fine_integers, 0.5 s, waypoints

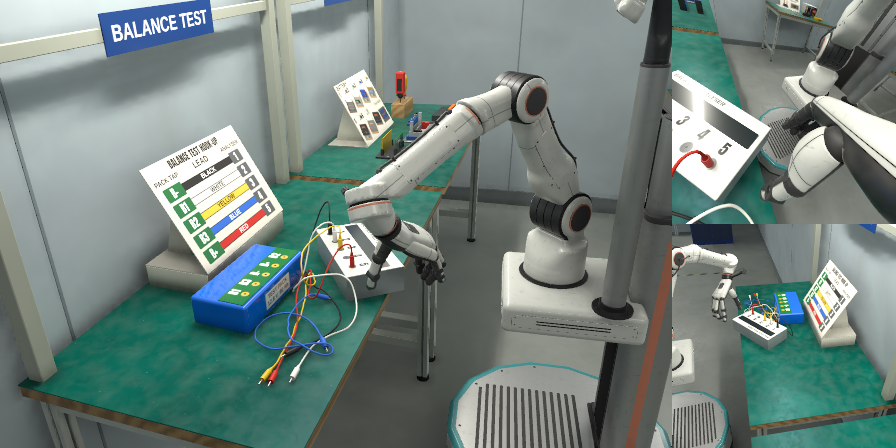R 429 244 76, 22 -19 -96, -75 -66 -4, 117, tips 21 -3 177, 29 137 180, 6 134 178, -18 131 172, -40 143 148. Base. Camera 229 1411 756, 26 -87 -42, -96 -26 -5
42880,24390,7590,27530,-12575,4303,11677,2111,-285,17670,2928,13657,18033,579,13387,17788,-1771,13122,17241,-3959,14316,14799,0,0,0

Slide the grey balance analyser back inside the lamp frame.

43570,23514,4396,27656,-12498,4245,10649,2113,485,17668,3015,14623,17740,585,12414,17789,-1766,12077,17239,-3926,14423,14744,-1,4,0
